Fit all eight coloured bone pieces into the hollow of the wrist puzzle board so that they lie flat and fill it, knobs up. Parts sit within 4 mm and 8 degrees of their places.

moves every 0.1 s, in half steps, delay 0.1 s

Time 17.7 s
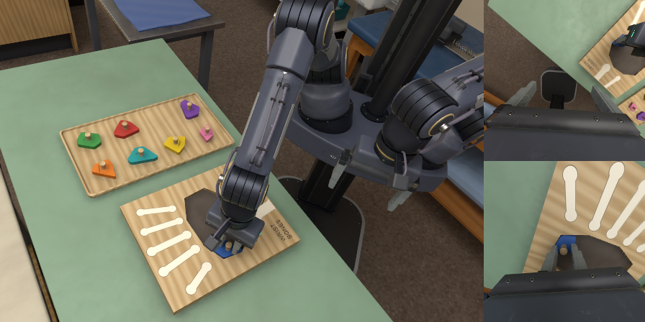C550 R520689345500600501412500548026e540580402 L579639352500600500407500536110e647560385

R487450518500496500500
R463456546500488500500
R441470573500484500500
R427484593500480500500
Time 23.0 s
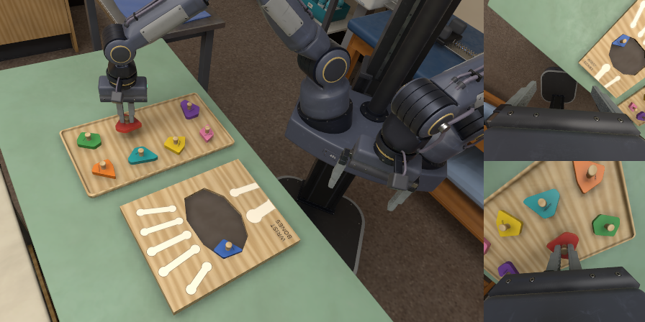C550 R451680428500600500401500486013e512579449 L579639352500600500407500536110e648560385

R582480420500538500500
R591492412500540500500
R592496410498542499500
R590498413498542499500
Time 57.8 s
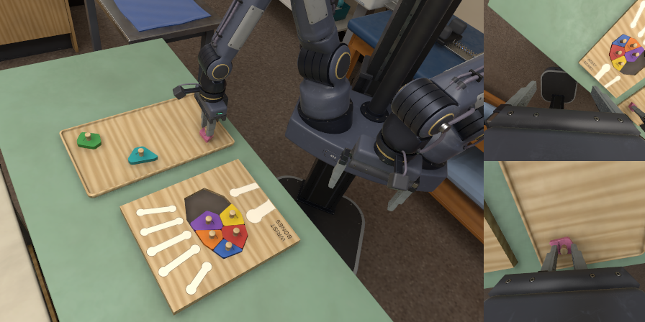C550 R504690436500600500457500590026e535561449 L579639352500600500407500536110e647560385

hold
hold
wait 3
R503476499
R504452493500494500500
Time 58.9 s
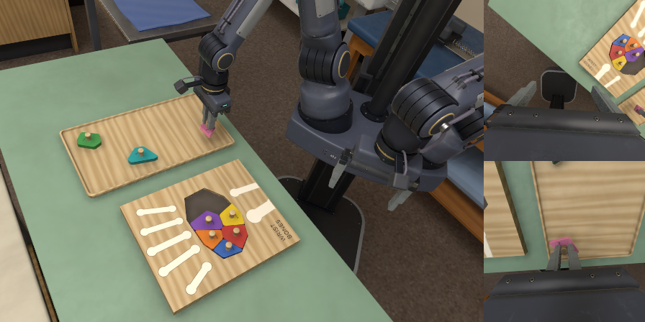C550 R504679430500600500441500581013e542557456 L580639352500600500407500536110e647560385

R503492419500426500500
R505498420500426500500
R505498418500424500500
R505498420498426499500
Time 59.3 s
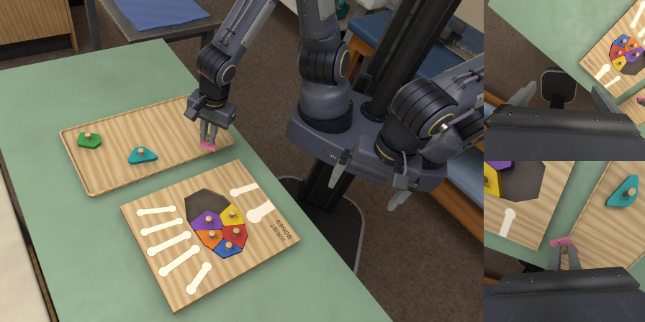C550 R504676412500600501407500537013e539558449 L579639352500600500407500536110e647560385

R504498417497424501500
R503500419497428501500
R504504426500434500500
R504510435500440500500
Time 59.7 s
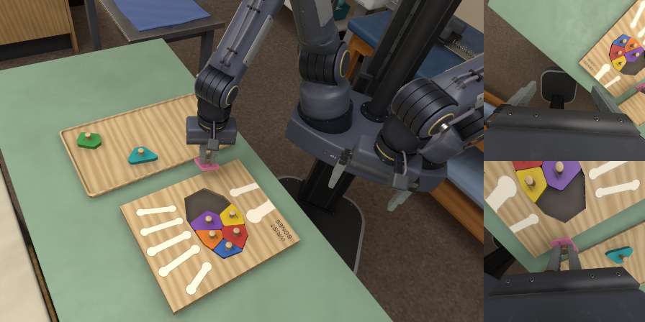C550 R505676394500600500402500481013e535562440 L579639352500600500407500536110e647560385

R504518448497452501500
R504524462497464501500
R503524477500478500500
R501522489500490500500
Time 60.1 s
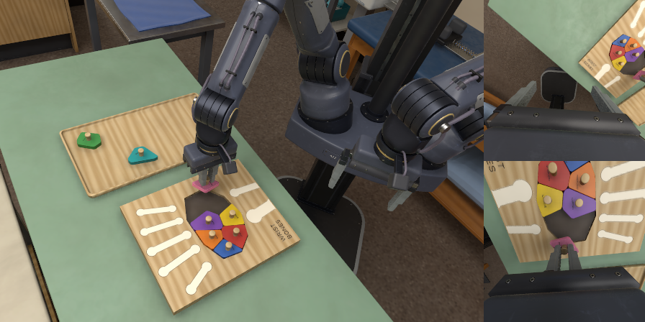C550 R505680382500600500416500446013e531567432 L579639352500600500407500536110e648560385

R501512498
R502504501
hold
hold
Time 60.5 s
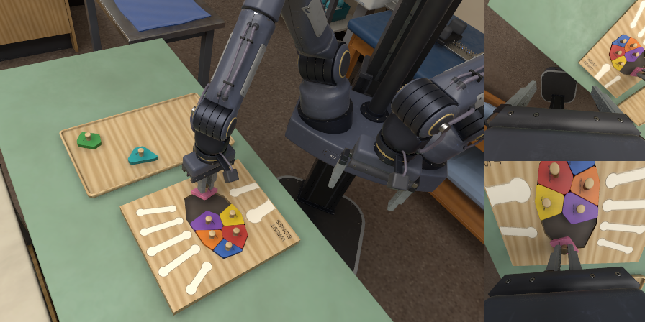C550 R505684380500600500418500443013e529569429 L579639352500600500407500536110e648560385

hold
R502504501500498500500
R504510502
R504514502
R502514501
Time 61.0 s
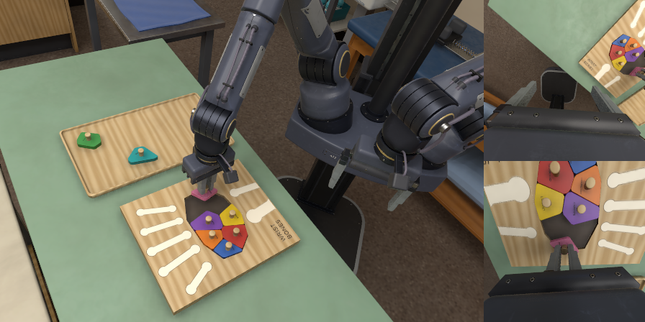C550 R505685380501600500419501442013e529570429 L579639352500600500407500536110e648560385

R501512503
R502508505
R502504505
R501502503
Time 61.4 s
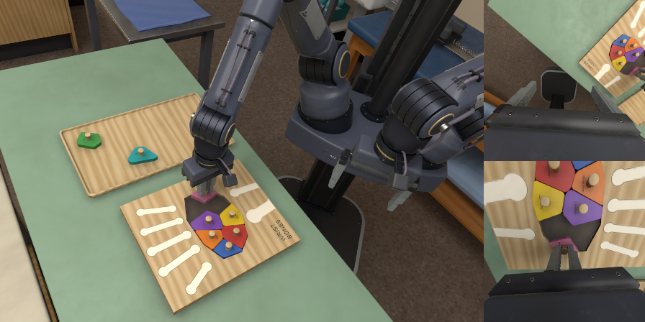C550 R505688380501600500419501442013e528571427 L579639352500600500407500536110e647560385

R502502501
hold
hold
R504500502500500500513
hold
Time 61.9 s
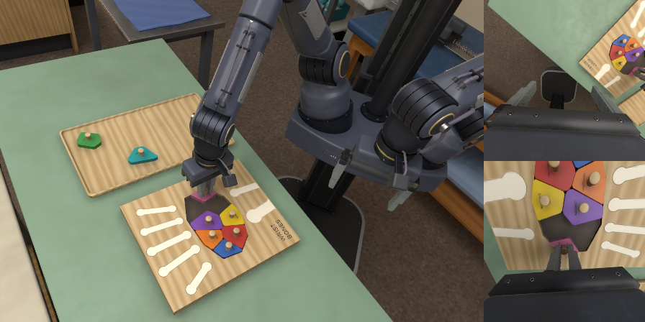C550 R505689381500600500419501442013e528571427 L579639352500600500407500536110e648560385

hold
hold
R502498501
hold
R502484501
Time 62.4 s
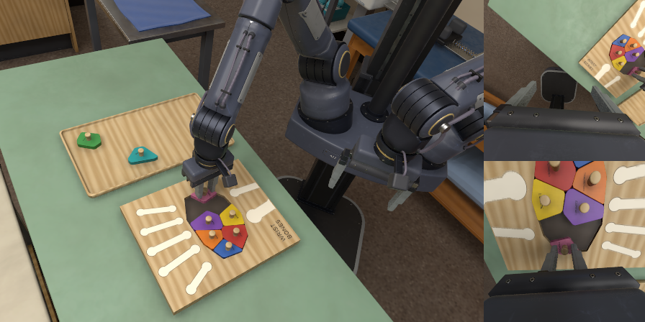C550 R505689381501600500419501442026e528571427 L579639352500600500407500536110e647560385

R499462502
R479450512
R445456529
R416470543
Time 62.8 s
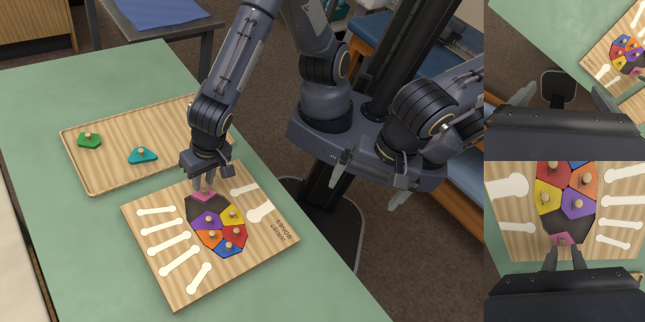C550 R501681382500600500419500442026e529569431 L580639352500600500407500536110e648560385

R399486550
R390496554
R389498556
R386498557
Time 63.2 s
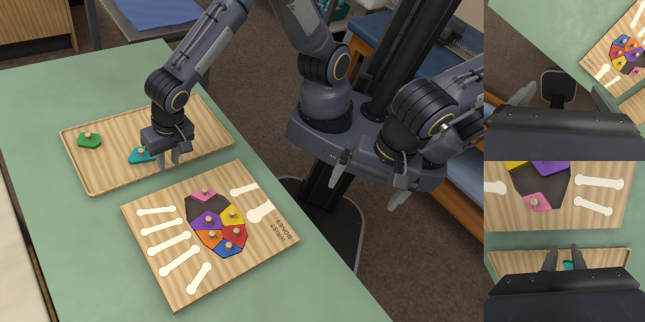C550 R478679393501600500419501442026e523571437 L579639352500600500407500536110e648560385

R386498557
R389498556
R386498557
R390500554
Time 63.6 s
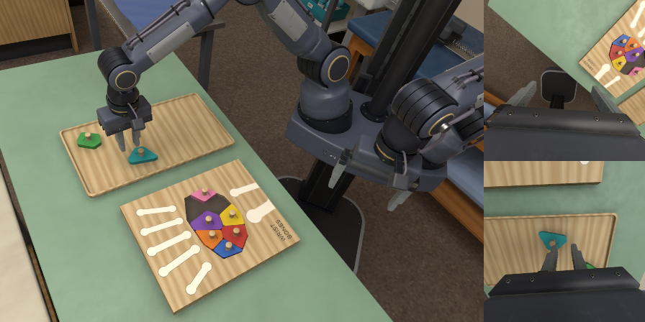C550 R452679406501600500419501442026e513580439 L579639352500600500407500536110e648560385

R404500548
R419500540
R437504531
R454506524
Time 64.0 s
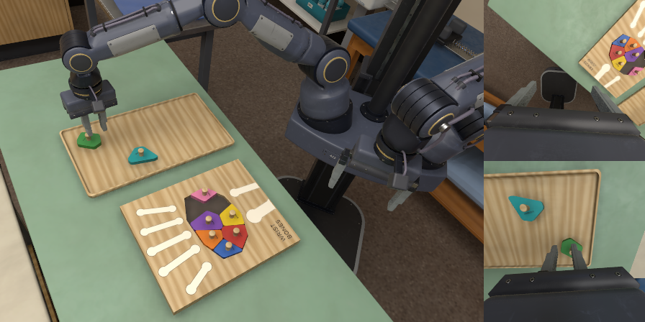C550 R432679415501600500419501442026e503595441 L579639352500600500407500536110e648560385

R472508515
R487508509
R496506504
hold
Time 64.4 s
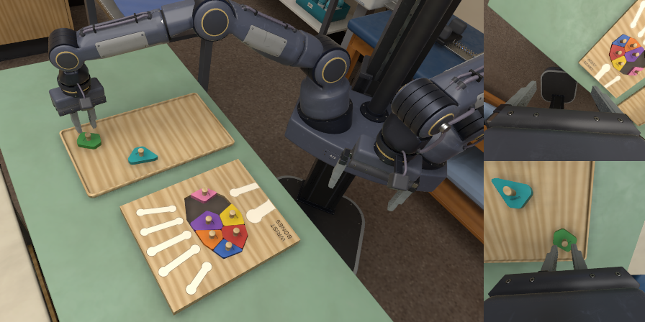C550 R426682418501600500419501442026e499604441 L579639352500600500407500536110e648560385

hold
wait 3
R504498500
hold
hold
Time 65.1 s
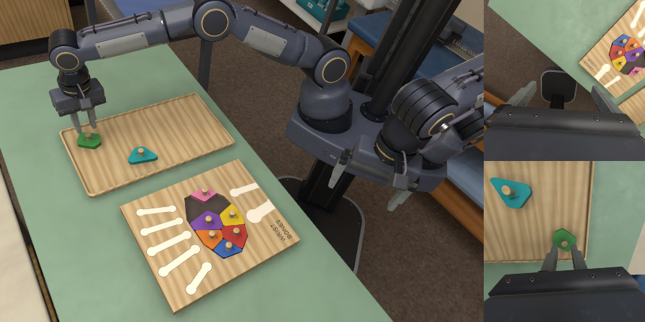C550 R426682418501600500419501442026e499604441 L579639352500600500407500536110e648560385

hold
R503508499
R503522499
R504530502
R504528502
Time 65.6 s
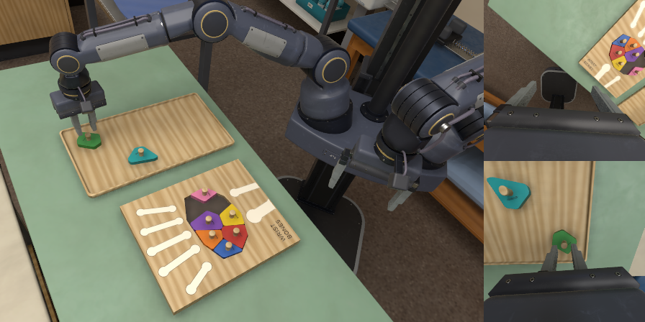C550 R426684418501600500419501442026e498605440 L579639352500600500407500536110e648560385

R504522502499500502500
R504514502
R502504501
R502500501
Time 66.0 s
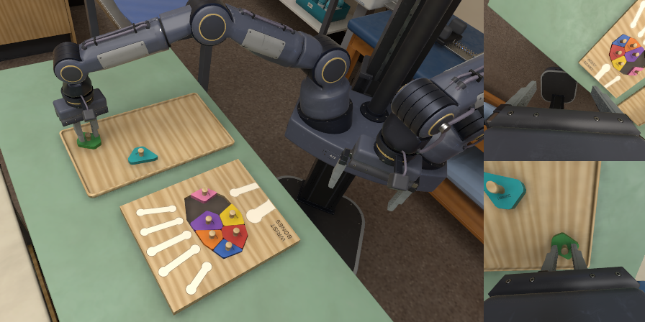C550 R426690418500600500419500442026e498607440 L579639352500600500407500536110e648560385

hold
R504498502500500500474
hold
hold
hold
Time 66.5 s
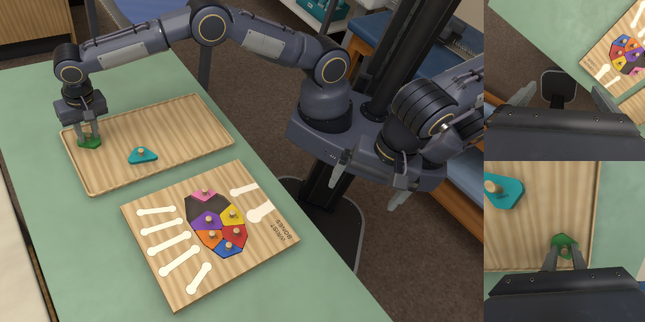C550 R426690418500600500419500442026e498607440 L579639352500600500407500536110e648560385

hold
hold
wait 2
R504474500
R508450497500506500500
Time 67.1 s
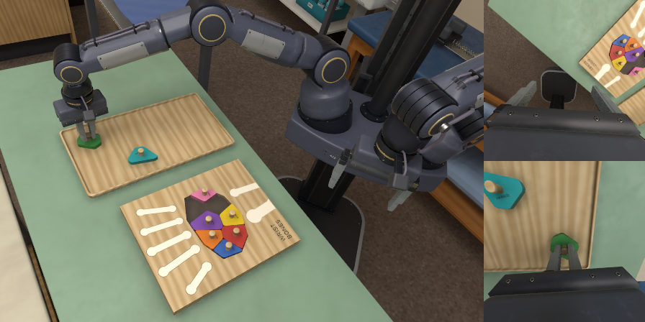C550 R426690418500600500419500442013e498607440 L579639352500600500407500536110e648560385

R530436486500522500500
R558438473500540500500
R581456462500556500500
R597476454500570500500
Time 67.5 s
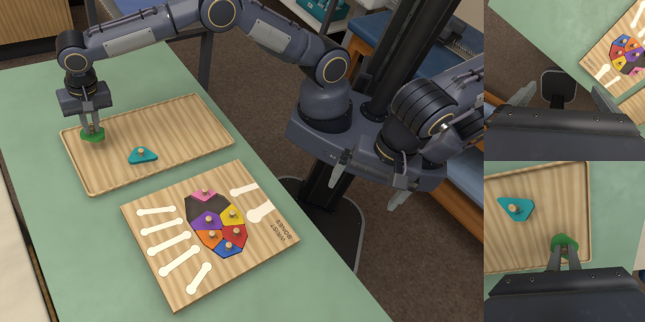C550 R432679415500600500410500456013e503595440 L579639352500600500407500536110e648560385

R600492452501574498500
R601496450501576498500e554444469
R603498451500576500500
R603496451500576500500
